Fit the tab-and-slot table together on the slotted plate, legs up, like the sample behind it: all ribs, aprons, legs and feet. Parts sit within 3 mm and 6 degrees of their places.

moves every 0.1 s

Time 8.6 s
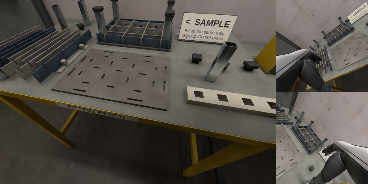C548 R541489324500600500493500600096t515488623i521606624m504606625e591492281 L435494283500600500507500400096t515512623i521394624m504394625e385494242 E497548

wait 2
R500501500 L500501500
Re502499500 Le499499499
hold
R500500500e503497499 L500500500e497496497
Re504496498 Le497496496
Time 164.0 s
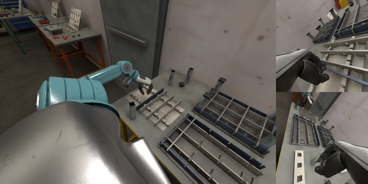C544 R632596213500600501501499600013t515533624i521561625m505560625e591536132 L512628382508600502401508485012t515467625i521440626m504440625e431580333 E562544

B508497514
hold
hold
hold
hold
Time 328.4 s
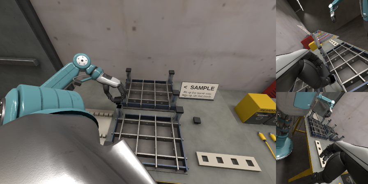C544 R632597237500600500436500577052t515513624i521580625m504580625e613539162 L475605346518596480402519502030t515476624i521431625m504431625e405581303 E551544

L504508496
L502507498
L500503499500500500500t501477493i500516496m500508497
hold
L500500500
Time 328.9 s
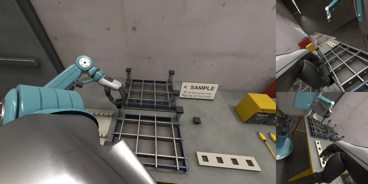C544 R632597237500600500436500577052t515513624i521580625m504580625e613539162 L476607345518596479402519506030t515476624i521431625m504431625e406581303 E551544

hold
L500503501
L498509501501499499500
L497511502
L497508503
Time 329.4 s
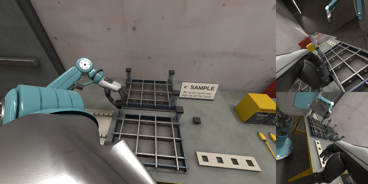C544 R632597237500600500436500577052t515513624i521580625m504580625e613539162 L476610346519596480402520505030t514476624i521431625m504431625e406583301 E551544

L497503505
L496501506
L497500504504500502500
L500501499509500507500
L503503495513500511500
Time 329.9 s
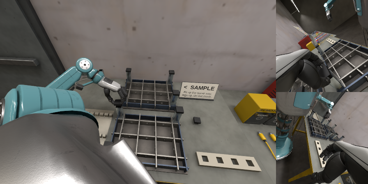C544 R632597237500600500436500577052t515513624i521580625m504580625e614539162 L474611348517597484402518506030t514476624i521431625m504431625e406582301 E551544

L506505493515500512500
L506506493512500510500
L504506496e496496498
L501507498
L500506499
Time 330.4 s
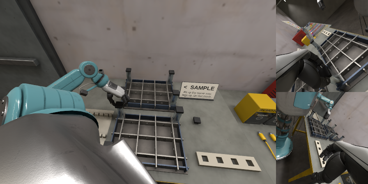C544 R632597237500600500436500577052t515513624i521580625m504580625e613539162 L476614346501600501400501507030t514476624i521431625m504431625e404580300 E551544

L500504500
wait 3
Lt501488498i500508498m500504499
Lt499500500i500501500m500501500
Lt500501500i500499500m500499500
Lt500501500i500498500m500498500
Lt500501500i500498500m500498500
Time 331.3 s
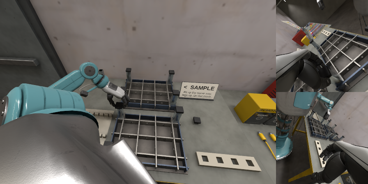C544 R632597237500600500436500577052t515513624i521580625m504580625e613539162 L476615345501600501400501508035t514479624i521429626m504429625e404580300 E551544

Lt500502500i500497500m500497500
Lt500508500i500491500m500492500
Lm500492500
Lt501506500
Lt501502500
